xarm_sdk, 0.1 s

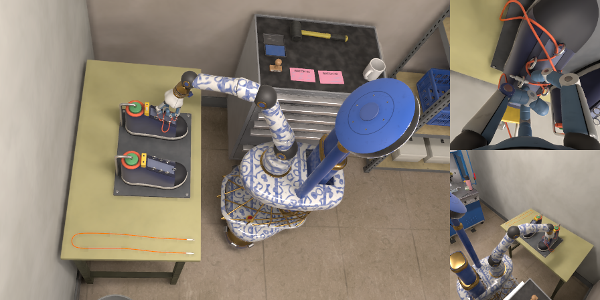R 625 -137 141, 38 12 -92, -9 99 9, 27, tips 0 27 98, 18 10 141, -15 9 139. Base. Camera 627 930 1962, -14 -44 -89, -99 -2 17
arm.set_servo_cartesian([625.0, -136.9, 140.8, 174.3, 23.0, -176.8])
arm.set_gripper_position(163)
arm.move_thumb(0.0, 26.5, 98.1)
arm.move_index(17.8, 10.1, 140.8)
arm.move_middle(-15.4, 9.1, 139.0)
base.move(0.0, 0.0, 0.0)

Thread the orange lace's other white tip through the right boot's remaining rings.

arm.set_servo_cartesian([625.0, -136.9, 140.5, 174.3, 23.0, -176.8])
arm.set_gripper_position(87)
arm.move_thumb(0.0, 17.5, 113.1)
arm.move_index(5.8, 3.1, 132.8)
arm.move_middle(-4.4, 3.1, 132.0)
base.move(0.1, 0.0, 0.0)
